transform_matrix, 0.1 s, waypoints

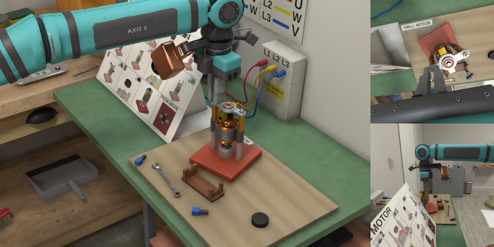R 678 11 181, -1 0 -100, 23 -97 0, 9. Camera 175 -961 853, 33 76 -56, 92 -40 0
matrix: 0.974 0.227 -0.006 0.678 0.227 -0.974 -0.002 0.011 -0.007 0.001 -1.000 0.181; gripper: 0.009

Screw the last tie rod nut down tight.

matrix: 0.973 0.229 -0.006 0.678 0.229 -0.973 0.002 0.011 -0.005 -0.003 -1.000 0.182; gripper: 0.019
